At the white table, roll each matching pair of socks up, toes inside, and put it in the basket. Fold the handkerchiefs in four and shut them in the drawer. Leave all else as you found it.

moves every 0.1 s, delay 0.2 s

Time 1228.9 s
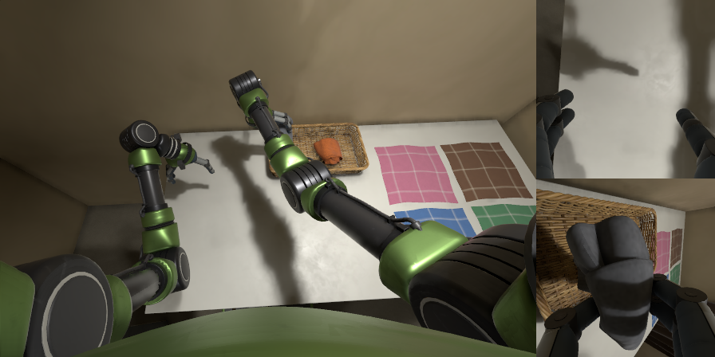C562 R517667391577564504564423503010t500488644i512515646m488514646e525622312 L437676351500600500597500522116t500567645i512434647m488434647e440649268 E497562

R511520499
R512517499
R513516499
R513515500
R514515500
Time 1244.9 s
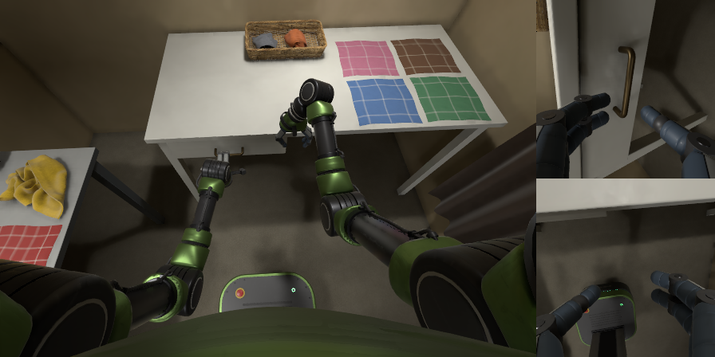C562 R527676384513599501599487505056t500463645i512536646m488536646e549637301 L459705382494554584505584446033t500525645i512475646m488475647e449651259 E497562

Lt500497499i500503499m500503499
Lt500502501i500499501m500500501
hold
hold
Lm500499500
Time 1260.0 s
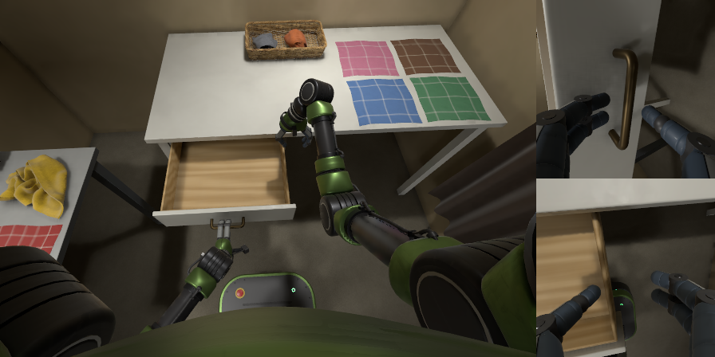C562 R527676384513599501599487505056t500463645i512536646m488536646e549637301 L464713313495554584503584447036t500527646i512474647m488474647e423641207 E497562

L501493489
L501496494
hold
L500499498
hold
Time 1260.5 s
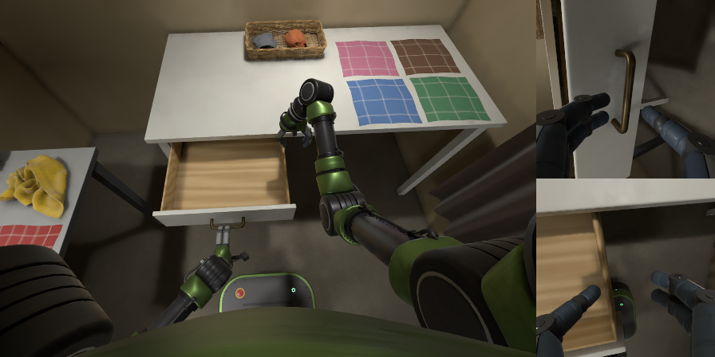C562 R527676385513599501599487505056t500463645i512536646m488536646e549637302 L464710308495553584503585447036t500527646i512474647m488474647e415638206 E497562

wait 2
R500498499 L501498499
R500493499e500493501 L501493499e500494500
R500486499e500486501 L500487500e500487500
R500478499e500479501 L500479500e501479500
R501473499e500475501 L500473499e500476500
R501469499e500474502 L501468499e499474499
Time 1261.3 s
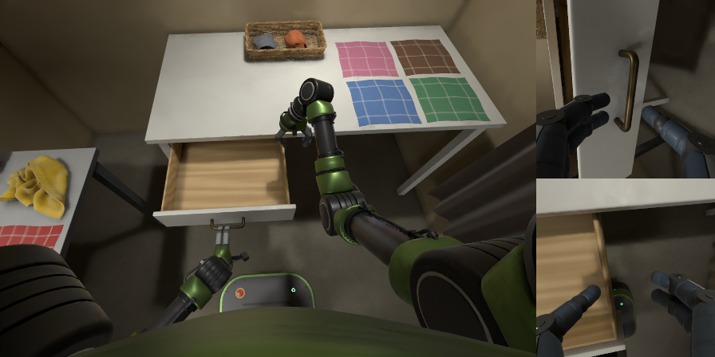C562 R526676384513599501599487505056t500463645i512536646m488536646e549637301 L464709307495553584503585447036t500527646i512474647m488474647e415638206 E497562

R501470499e500474502 L500471499e499474499
R500473499e500474501 L500474499e500475500
R500475499e500474501 L500475500e500475500
R500475499e500474501 L501475500e500475500
R501475499e500474500 L501475500e500475501
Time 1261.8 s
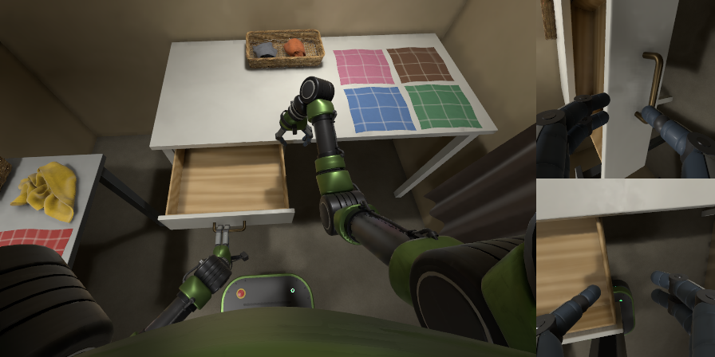C562 R527674384513599501599487505056t500463645i512536646m488536646e549637302 L464708307495553584503585447036t500527646i512474647m488474647e414637206 E497562

R501473499e500474501 L501474499e500474500
R501473499e500474501 L500473499e500474500
R500474499e500474501 L500473499e500474500
R500475499e500474500 L500474499e500475500
R500475499e500474500 L500475499e500475500
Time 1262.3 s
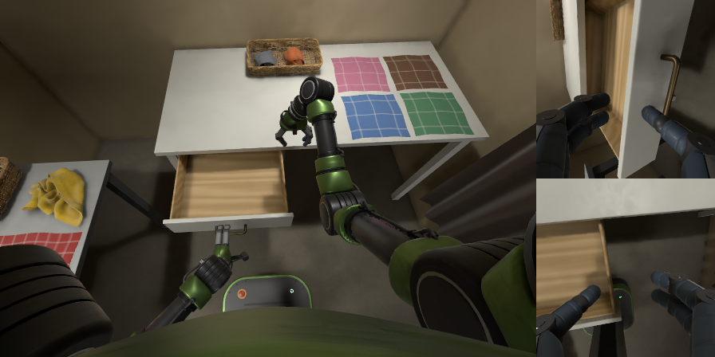C562 R527675384513599501599487505056t500463645i512536646m488536646e549637302 L464708307495553584503585447036t500527646i512474647m488474647e414638206 E497562

R500477499e500475500 L501478499e501475501
R500482499e500477499 L501483499e501478502
R501490499 L501490499
R501496499 L500496499
hold
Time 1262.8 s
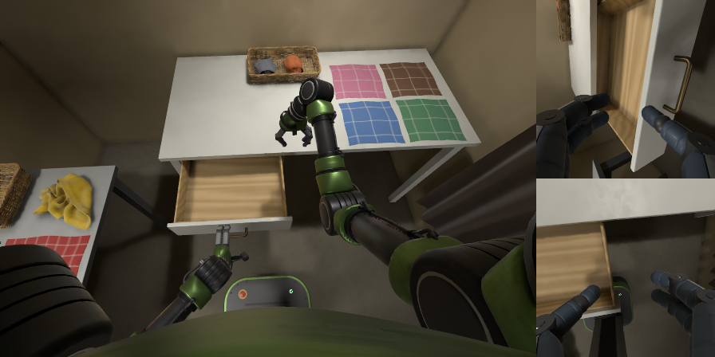C562 R526676385513599501599487505056t500463645i512536646m488536646e549637302 L464709307495553584503585447036t500527646i512474647m488474647e415638206 E497562

hold
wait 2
B501499500
B505497498
B511493495
B519488492
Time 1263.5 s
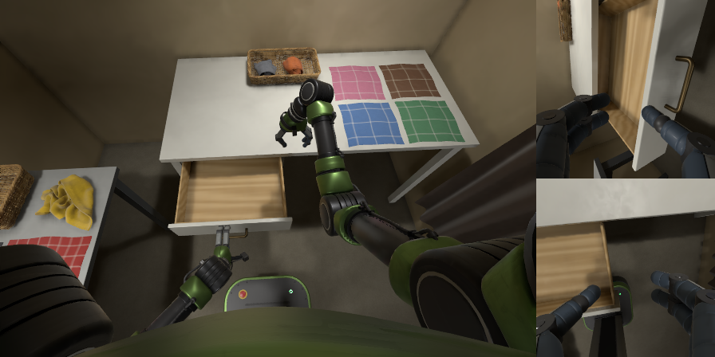C562 R527676385513599501599487505056t500463645i512536646m488536646e549637302 L464710307495553584503585447036t500527646i512474647m488474647e415638206 E497562

B526484489
B532480486
B537476483
B542472481
B546469480
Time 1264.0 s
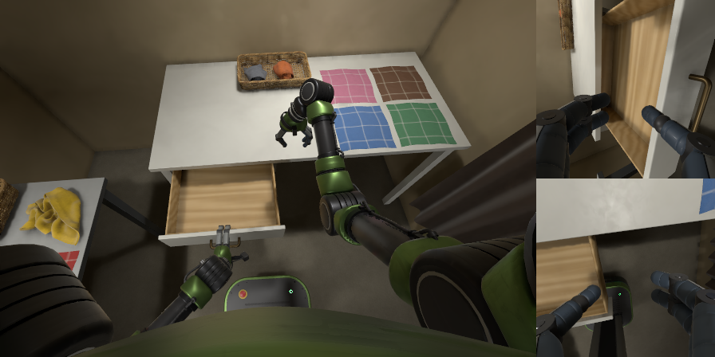C562 R527676385513599501599486505056t500463645i512536646m488536646e550637302 L465710308495553585503585447036t500527646i512474647m488474647e415638207 E497562

B550467478
B553465476
B556463475
B558462474
B559461474
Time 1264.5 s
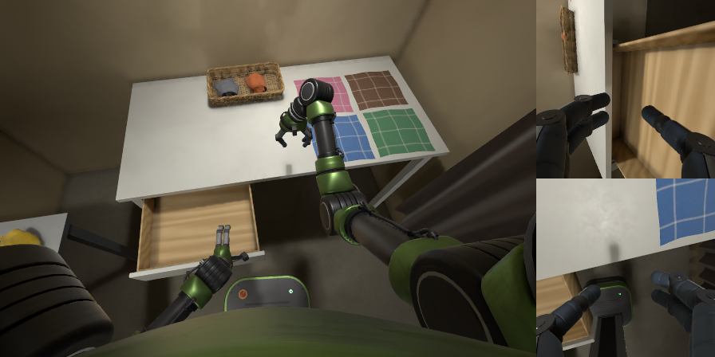C562 R527676385513599501599487505056t500463645i512536646m488536646e550637302 L465710308495553584503585447036t500527646i512474647m488474647e415638207 E497562

B559461474
B558461474
B556463475
B554464476
B552466477
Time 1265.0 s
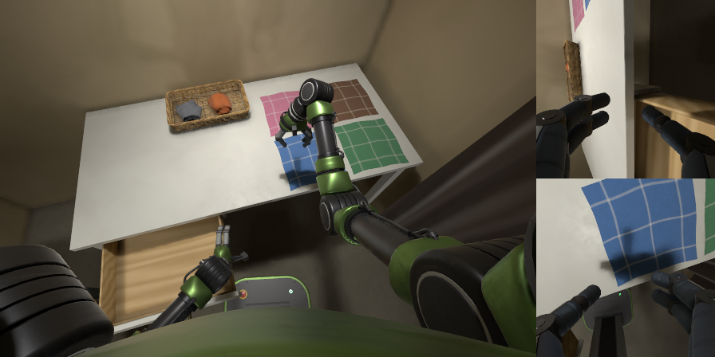C562 R527676384513599501599487505056t500463645i512536646m488536646e549637301 L464710307495553584503584447036t500527646i512474647m488474647e415638205 E497562

B548468478
B544472481
B539475483
B533479485
B527482488
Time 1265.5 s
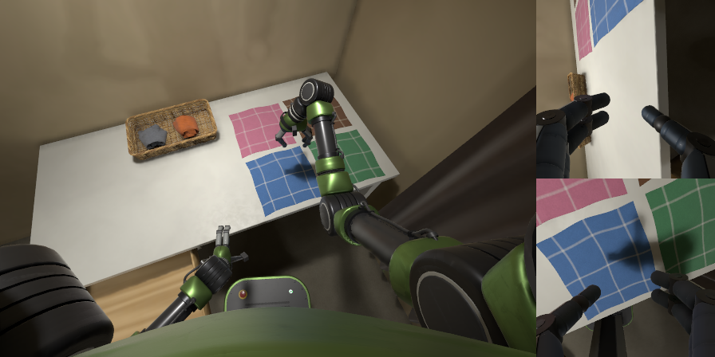C562 R526676384513599501599487505056t500463645i512536646m488536646e549637300 L464710307495554584503584447036t500527646i512474647m488474647e414638205 E497562

B521486491
B514491494
B507496496
hold
hold
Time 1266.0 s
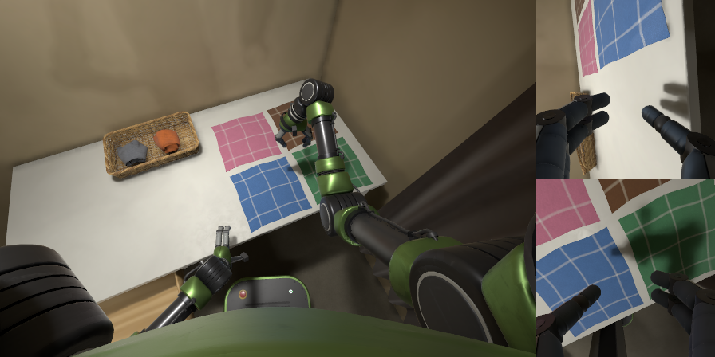C562 R526676384513599501599487505056t500463645i512536646m488536646e548637300 L464710306495554584503584447036t500527646i512474647m488474647e413638205 E497562

hold
hold
hold
hold
hold
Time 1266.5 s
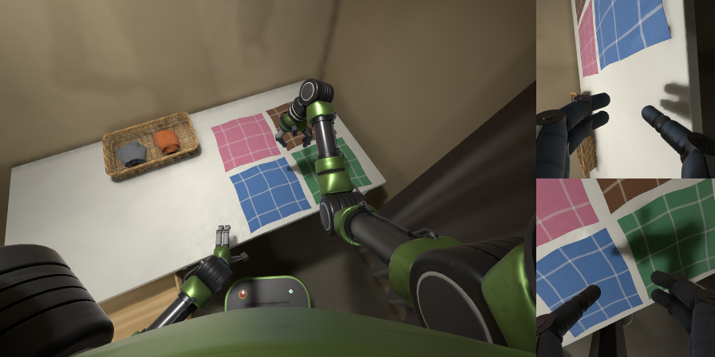C562 R527676385513599501599487505056t500463645i512536646m488536646e550637302 L465710308495553585503585447036t500527646i512474647m488474647e415638207 E497562

hold
hold
L500499500
R500501498 L501500502500498499500
R501504495500499500500 L503500507498495497500
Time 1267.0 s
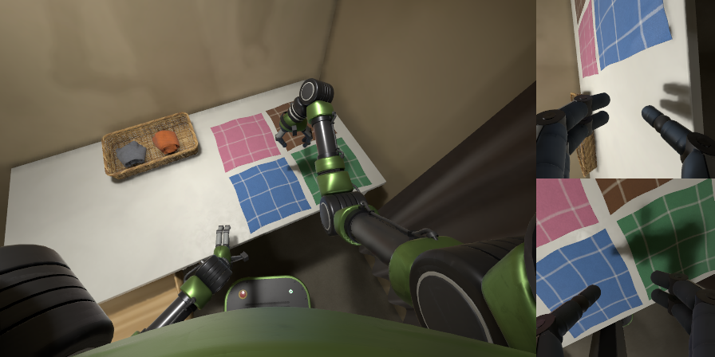C562 R527676384513599501599487505056t500463645i512536646m488536646e549637301 L464710307495553584503585447036t500527646i512474647m488474647e415638206 E497562

R501506490500498501500 L504500513497492495500
R500509486500497501500 L505499519496488493500
R500511483500497502500 L506499524495485492500
R500512481500496502500t500504500i500497500m500497500 L507499527494483491500
R500513480499496502500t500502500i500498500m500498500 L508499529493483490500
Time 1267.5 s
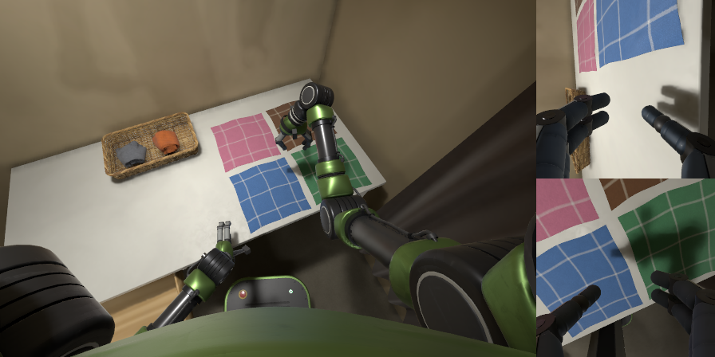C562 R527678382513599501599487507056t500463645i512536646m488536646e550639299 L465710312491556582513582445036t500527646i512474647m488474647e420640208 E497562

R500513480499496501500t500503500i500497500m500497500 L508499530493482490500
R499514479499496501500t500500501i500499500m500499500 L507499530494482490500
R499514479500496501500 L506499529494482490500
R499514479500496502500t500502500i500497500m500497500 L506499529494482489500
R500513480500496502500t500504499 L507499529494482489500
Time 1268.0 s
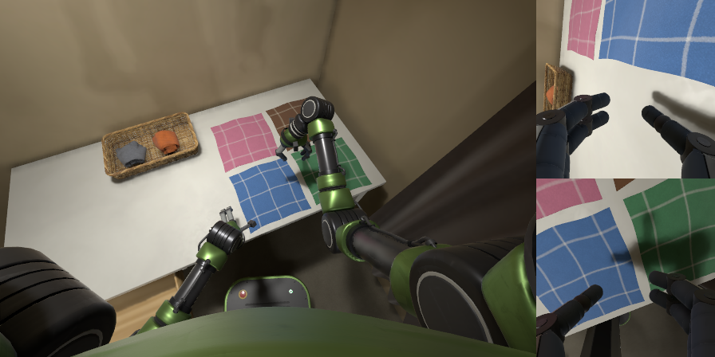C562 R526684373510599501599490513051t500465645i512534646m488534647e551643291 L468710325479566572540573444036t500527646i512474647m488474647e433648219 E497562

R500513480499496502500t500503499 L507499529494482490500
R500513480499496501500t500503500i500498500m500498500 L507499529493482490500
R500514480499496501500t500500501i500499500m500499500 L506499530493482490500
R499514480500496502500t500499500 L506499530494482489500
R499514480500496502500t500502500i500497500m500497500 L506499529494483489500
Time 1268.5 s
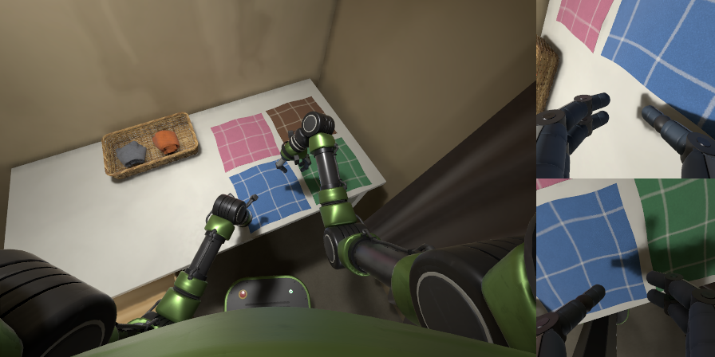C562 R526691365508600501598492520046t500468645i512531647m488531647e552647283 L471710338472577558565559453036t500527646i512474647m488474647e442652234 E497562

R499514479500496502500t500504499 L506499529494482490500
R499513479500496501500t500503500 L506499529494482490500
R500514479499496501500t500503500i500498500m500498500 L506499530494482490500
R499514480499496502500i500497500m500497500 L506499530494483489500
R498513481499496502500t500503500 L506499529494482489500
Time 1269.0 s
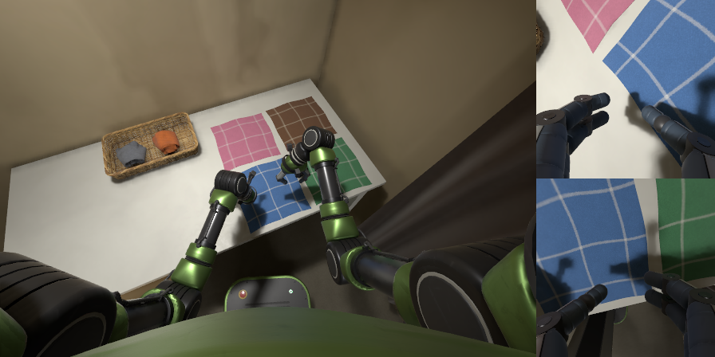C562 R525697356505600501596495526040t500471645i512529647m488529647e553649274 L473710351471587541585543469036t500527646i512474647m488474647e448652251 E497562

R497513481500496502500t500501500 L508500528494482490500
R494513482500496501500 L510501527494482490500
R490514482500497501500 L514502526494483490500
R487514483500497501500 L516503524494482489500
R485514483500497501500 L517504524494482489500
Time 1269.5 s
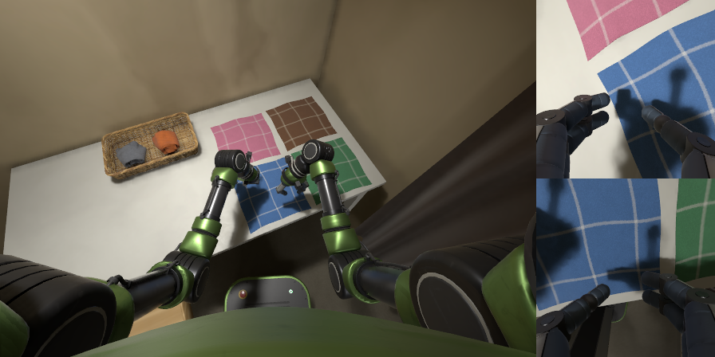C562 R524704347503600501595497532035t500474645i512526646m488526647e554651267 L477711364477594525596526492036t500527646i512474647m488474647e452649268 E497562

R484514484 L517505523494482489500
R483513485500498501500 L518505523494483490500
R484513485500498501500 L518505523494483490500
R485513485499497501500 L517504522494483490500
R487511487 L515503519495485491500
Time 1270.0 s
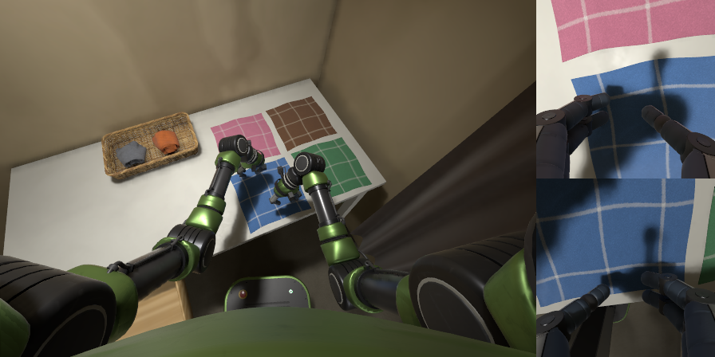C562 R518710340502600501593498536035t500473645i512526646m488526647e554652262 L485713375488599510598511517036t500527646i512474647m488474647e455644283 E497562

R489509489500498501500 L512503515496488493500
R492505493 L508502509498492495500
R495503495 L504501504
L502499501
hold
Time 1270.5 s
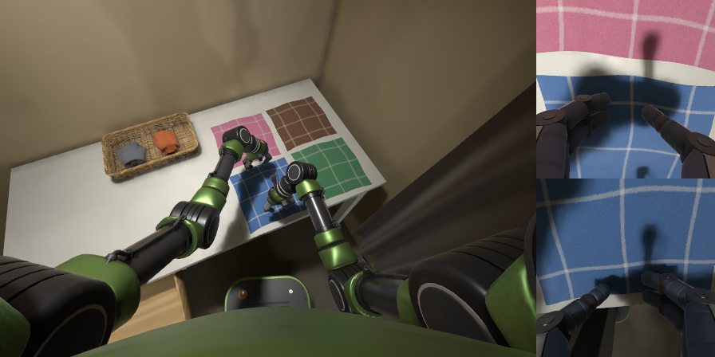C562 R512715335500600500592500539035t500473645i512526646m488526647e554652259 L491715383499600500593501538036t500527646i512474647m488474647e457637294 E497562

hold
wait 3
R499499500
hold
hold
hold
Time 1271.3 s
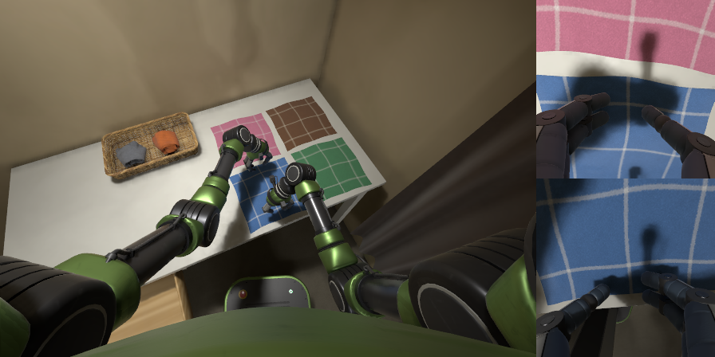C562 R511715335500600500592500539035t500473645i512526646m488526647e554652259 L492715384500600500592500539036t500527646i512474647m488474647e458637295 E497562

R500500499 L500500499
R500501499 L500501499
R500504498 L500503499
R500507498 L499506499
R501510498 L499510499
R501513498 L499513499
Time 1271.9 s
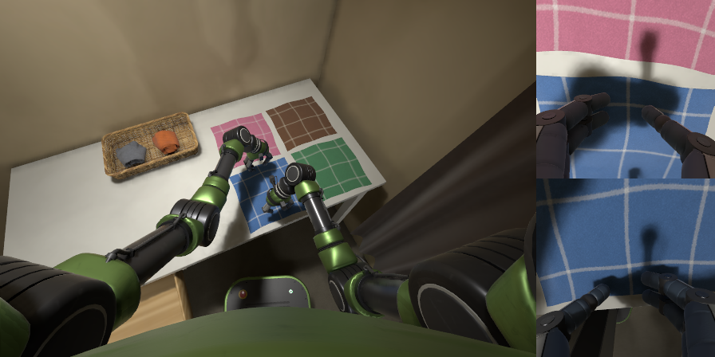C562 R511716335500600500592500539035t500473645i512526646m488526647e554652259 L492716384500600500592500539036t500527646i512474647m488474647e458637295 E497562

R501515498 L500515499
R501515498 L500514499
R501513499 L500512499
R500510499 L500510498
R500506499 L500506499
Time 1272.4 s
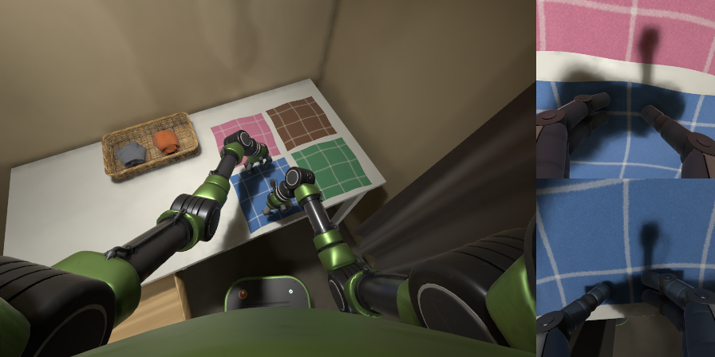C562 R512723334500600500592500539035t500473645i512526646m488526647e554652260 L492723384500600500592500539036t500527646i512474647m488474647e458635298 E497562

Rt500499500
Ri500501500
hold
Rt500499501m500501501 Lt500501500
Ri500501501 L499504498
hold
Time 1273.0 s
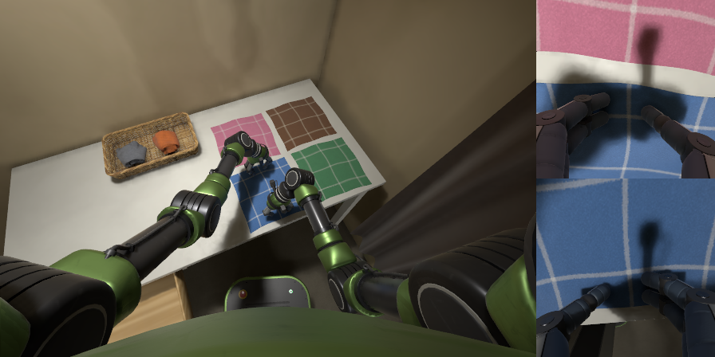C562 R512724335500600501592500539035t500474645i512526646m488526646e553652261 L492724385500600500592500539036t500527645i512474646m488474646e458634300 E497562

hold
Rt500505499i500497500m500496500 L499503498t500495499i500504499m500504499
R500502499t500510497i500493498m500492498 L500502498t500489497i500508498m500508498
Rt500516495i500488497m500488497 Lt500484495i500512497m500512497
Rt500514495i500488497m500488497 L500501498t500486496i500511498m500511498
Rt500510497i500491498m500491498 Lt500490497i500509498m500509498
Ri500494499m500494499 Lt500494499i500506499m500507499
R500499498t500488505i500507503m500508504 Lt500499501i500503500m500503500
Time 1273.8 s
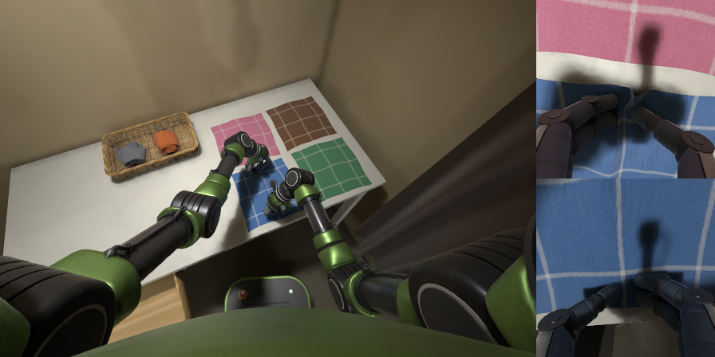C562 R512724335500600500592500539011t500487641i512516644m488516644e554652260 L492724384500600500592500539012t500513641i512484644m488484644e458634299 E497562

Rm500509504 Lt500502503i500500502m500500502
Rt500491504i500506503m500506503 Lt500504503i500498502m500498502
Rt500497502i500503502m500504502 Lt500506503i500496502m500496502
Rt500500501i500500501m500501500 Lt500506503i500496502m500496502
Rt500506498i500495499m500495499 Lt500506502i500495502m500496502
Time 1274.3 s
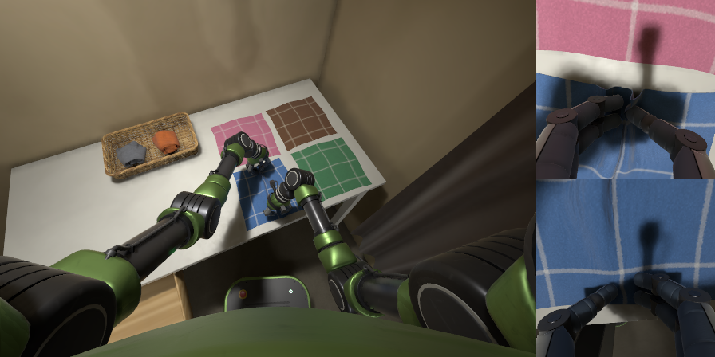C562 R512724335500600500592500539018t500482644i512518646m488516646e554652260 L492724384500600500592500539005t500510642i512489644m488488644e458634299 E497562

Rt500512495i500490497m500490497 Lt500505502i500496502m500496502
Rt500513495i500490497m500489497 Lt500505502i500496502
Rt500508497m500493498
Rt500491505i500506503m500507503 Lm500497501
Rt500490505i500506503m500507503 Lt500502501i500499501m500499501
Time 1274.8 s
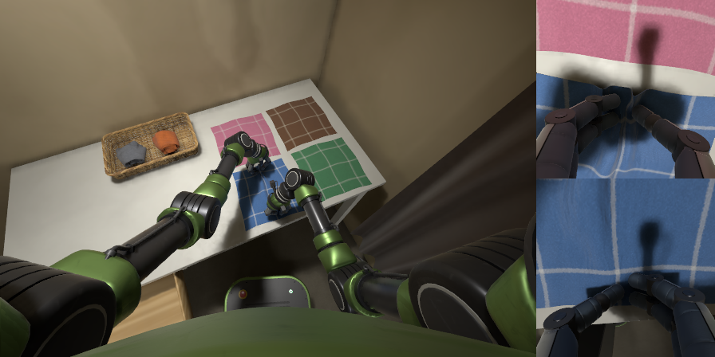C562 R512724334500600500592500539000t500492641i512510644m488509644e554652260 L492724384500600500592500539014t500516645i512485646m488485646e458634299 E497562

Rm500507503 Lt500496499i500503499m500503499
Rt500495502i500504502m500505502 Lt500491497i500507498m500507498
Rt500496502i500504502 Lt500488495i500509497m500509497
Rt500495502i500505502m500505502 Lt500492497
Rt500495502m500505502 Lt500497499i500503499m500503499
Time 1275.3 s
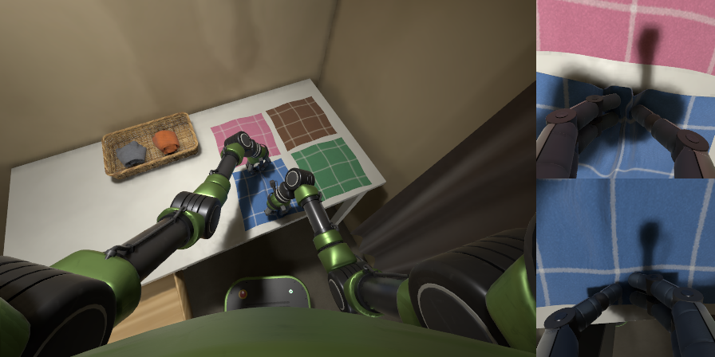C562 R512724335500600500592500539007t500488644i512512646m488511645e554652260 L492724384500600500592500539010t500514645i512487646m488486646e458634299 E497562

Rt500495502i500505502m500505502 Lt500502502i500499501m500500501
Rt500500501i500500501m500501500 Lt500499500i500501500m500502500
Rt500505498i500495499m500496499
Rt500510496i500491497m500491497 Lt500498500
Rt500510496 Lt500500501i500500501m500501501
Rt500505498m500495498 Lt500501501i500499501m500500501
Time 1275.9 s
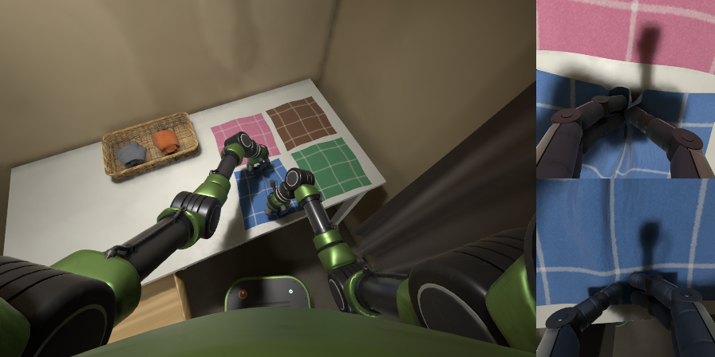C562 R512724335500600500592500539004t500489644i512510646m488511646e554652260 L492724384500600500592500539000t500507642i512493644m488492645e458634299 E497562

Rt500492504i500507503m500506503 Lt500502501
Ri500509503 Li500499501m500499501
Rt500495502i500504502m500504502 Lt500499500i500501500m500501500
Rt500501500i500498500m500499500 Lt500496498i500503499m500503499
Rt500506498i500494499m500496499
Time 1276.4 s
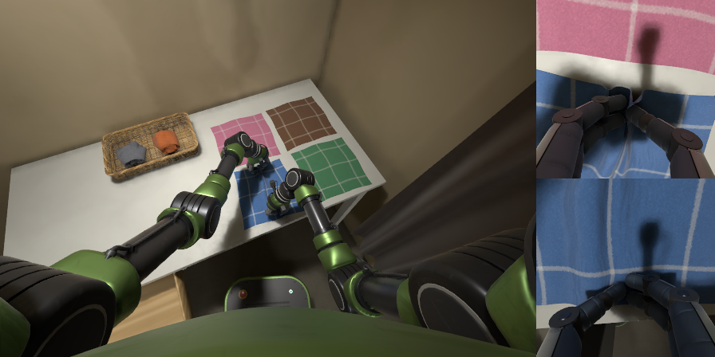C562 R512724335500600500592500539001t500491644i512509646m488509645e554652260 L492724384500600500592500539000t500509644i512492645m488492645e458634299 E497562

Rt500506497i500494498m500496498 Lt500497499
Rt500510496i500492497m500493497 Lt500494497i500505498m500506498
Rt500509496i500492497m500492497 Lt500490496i500508497m500509497
Lt500490495
Rt500497504i500500503m500501503
